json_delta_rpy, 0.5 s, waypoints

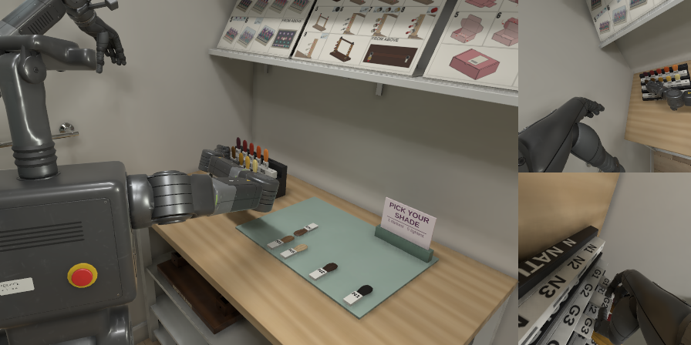R 670 -535 111, 34 -90 -27, 93 37 -5, 10, tips 18 30 106, 18 65 107, 7 45 62, -10 43 56, -22 42 51. L 512 -123 508, 7 -4 -100, -86 50 -8, 96, tips 15 12 123, 21 -106 124, 4 -106 125, -13 -107 122, -28 -104 102. Base. Camera -660 -179 650, 87 -30 -39, -31 -95 3

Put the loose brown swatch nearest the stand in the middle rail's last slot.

{"right": {"position": {"x": -0.2, "y": -2.0, "z": -11.5}, "rotation": {"roll": 2.8, "pitch": 1.0, "yaw": 0.0}, "grip": 0.02, "thumb": {"thumb_x": 0.0, "thumb_y": 4.0, "thumb_z": -2.0}, "index": {"index_x": 1.0, "index_y": -4.0, "index_z": -1.0}, "middle": {"middle_x": 0.0, "middle_y": 0.0, "middle_z": -0.1}, "ring": {"ring_x": -0.3, "ring_y": -0.6, "ring_z": 0.2}, "little": {"little_x": 0.4, "little_y": 0.0, "little_z": 0.0}}, "left": {"position": {"x": 0.0, "y": 0.1, "z": 0.0}}, "base": {"forward": 0.0, "left": 0.1, "turn_left": 0.0}}
